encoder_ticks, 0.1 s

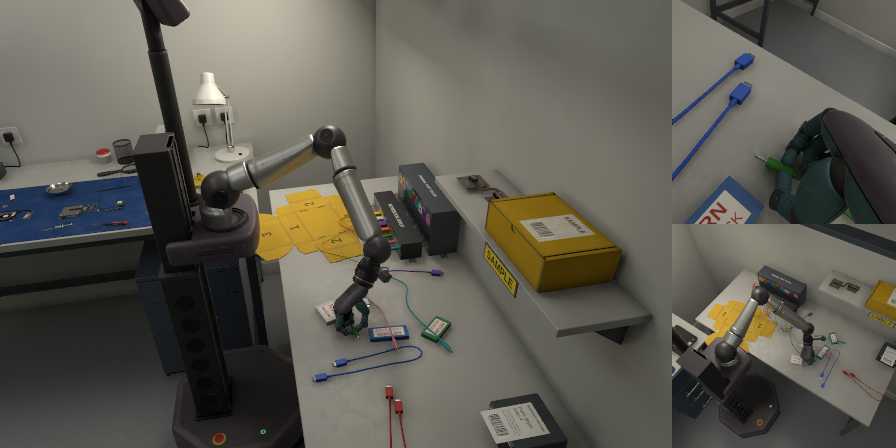R joints 0 70 -50 89 15 50 134, 384 -370 851, 11 -31 -94, -98 -19 -5, 0, tips 17 36 105, 19 56 107, 7 44 67, -10 40 60, -21 40 54. Torso joints 726. Base. Camera 201 -1341 1819, 13 84 -53, 98 -17 -4
2052,2849,1480,3062,2223,2621,3572,0,17,36,105,19,56,107,7,44,67,-10,40,60,-21,40,54,726,0,0,2048

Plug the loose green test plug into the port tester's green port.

2047,2835,1472,3069,2218,2629,3567,0,18,41,103,20,51,104,7,44,64,-10,41,57,-21,41,52,727,0,0,2048
